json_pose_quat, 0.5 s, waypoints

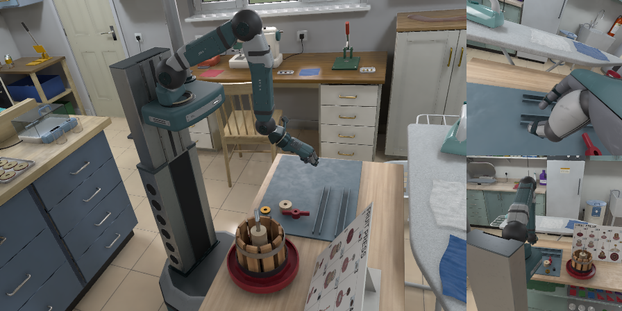R 512 192 922, 11 40 -91, 99 -14 5, 15, tips 15 25 125, 16 67 126, 6 43 74. Base. Camera 1039 -834 1699, -57 63 -53, 79 59 -14
{"arm": {"position": [0.512, 0.192, 0.922], "rotation": [0.120, -0.735, -0.644, -0.177], "gripper": 0.015, "thumb": [0.015, 0.025, 0.125], "index": [0.016, 0.067, 0.126], "middle": [0.006, 0.043, 0.074]}, "base": [0.000, 0.000, 0.000]}

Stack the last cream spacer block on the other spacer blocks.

{"arm": {"position": [0.504, 0.117, 0.883], "rotation": [-0.104, -0.580, -0.805, -0.066], "gripper": 0.036, "thumb": [0.015, 0.012, 0.125], "index": [0.015, 0.082, 0.126]}, "base": [0.000, 0.000, 0.001]}
